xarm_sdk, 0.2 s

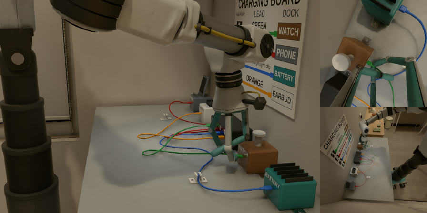R 460 -437 13, 14 -4 -99, -95 28 -14, 32, tips 0 53 154, 5 2 172, -8 3 172. Base. Camera -8 -1017 362, 40 88 -27, 91 -41 0
arm.set_servo_cartesian([460.1, -436.6, 13.5, -171.8, 0.0, -106.2])
arm.set_gripper_position(156)
arm.move_thumb(0.0, 53.2, 154.1)
arm.move_index(5.5, 1.9, 171.8)
arm.move_middle(-7.8, 2.9, 172.4)
base.move(0.0, 0.0, 0.0)

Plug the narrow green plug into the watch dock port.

arm.set_servo_cartesian([460.5, -436.3, 10.4, -171.9, 0.0, -106.2])
arm.set_gripper_position(84)
arm.move_thumb(0.0, 53.1, 154.1)
arm.move_index(-0.5, 0.4, 168.4)
arm.move_middle(-1.3, 1.5, 168.9)
base.move(0.1, -0.1, 0.0)
